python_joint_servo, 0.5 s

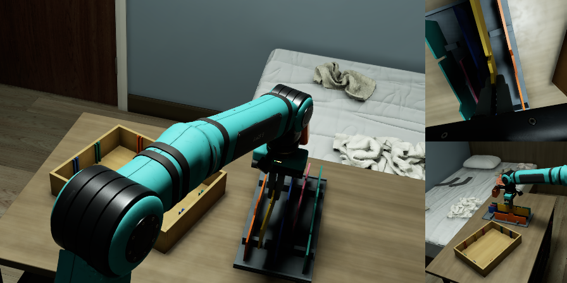R joints 33 14 91 0 74 -16, 673 -405 118, 0 0 -100, 30 95 0, 4. Camera -386 -204 1020, 81 -4 -59, 0 -100 7
arm.servo_j([0.584, 0.246, 1.590, -0.002, 1.299, -0.282])
arm.gripper.move(0.004)

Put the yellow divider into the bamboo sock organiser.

arm.servo_j([0.495, 0.212, 1.557, -0.001, 1.365, -0.760])
arm.gripper.move(0.000)
